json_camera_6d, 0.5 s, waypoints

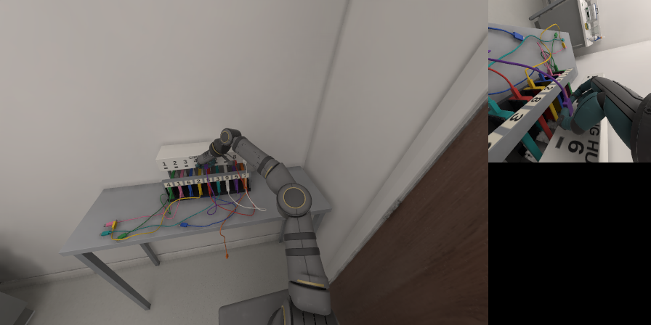R -174 22 737, -14 46 87, -96 15 -23, 5, tips 16 26 90, 15 49 91, 6 38 53. Base. Camera 1482, 0 -81 -59
{"arm": {"position": [-0.174, 0.022, 0.737], "rotation": [0.242, 0.873, -0.424, -0.960, 0.152, -0.235], "gripper": 0.005, "thumb": [0.016, 0.026, 0.090], "index": [0.015, 0.049, 0.091], "middle": [0.006, 0.038, 0.053]}, "base": [0.000, 0.000, 0.000]}

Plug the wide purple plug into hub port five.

{"arm": {"position": [-0.173, 0.019, 0.743], "rotation": [0.240, 0.873, -0.424, -0.961, 0.152, -0.232], "gripper": 0.000, "thumb": [0.015, 0.035, 0.087], "index": [0.017, 0.040, 0.087], "middle": [0.006, 0.038, 0.053]}, "base": [0.000, 0.000, 0.000]}
